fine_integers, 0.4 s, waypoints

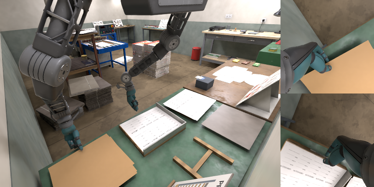R 193 24 878, -82 4 -57, 56 -13 -82, 4, tips 15 33 125, 15 61 125, 6 44 75, -10 40 66. L 148 429 854, -82 -2 -57, -56 -9 82, 6, tips 15 -32 124, 16 -61 125, 7 -44 74, -10 -40 66. Base. Camera -438 484 1465, 67 -53 -51, -64 -77 -4
19339,2427,87764,-17655,-15106,8869,426,1487,3304,12460,1550,6068,12513,632,4392,7474,-989,4018,6573,14844,42906,85436,17198,-15616,-8862,595,1485,-3167,12445,1557,-6148,12494,653,-4375,7449,-967,-3997,6566,0,0,0

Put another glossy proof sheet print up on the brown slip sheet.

19640,50,87775,-17628,-15156,8887,703,1487,3104,12460,1550,6268,12513,629,4385,7477,-992,3970,6618,14836,43126,85437,17196,-15616,-8865,0,1488,-3889,12450,1603,-5447,12569,650,-4366,7448,-973,-4035,6544,3,-3,2
